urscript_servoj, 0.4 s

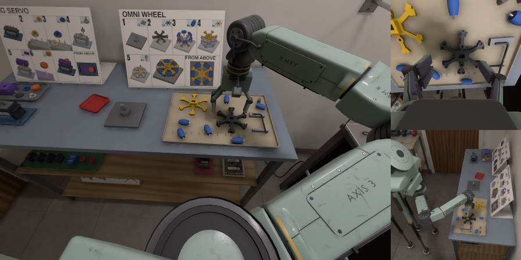R joints 59 107 -81 110 -71 93 -131, 674 -11 70, -1 0 -100, 7 -100 0, 98. Torso joints 605. Base. Camera 230 16 488, 60 13 -79, 21 -98 0
servoj([1.0284, 1.8631, -1.4219, 1.9222, -1.2373, 1.6158, -2.2925])
rq_move(47)
set_torso([0.605])
set_base([0.000, 0.000, 0.0000])

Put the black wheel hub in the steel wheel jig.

servoj([1.0317, 1.8565, -1.4260, 1.9323, -1.2513, 1.6028, -2.2880])
set_base([0.000, 0.000, 0.0002])
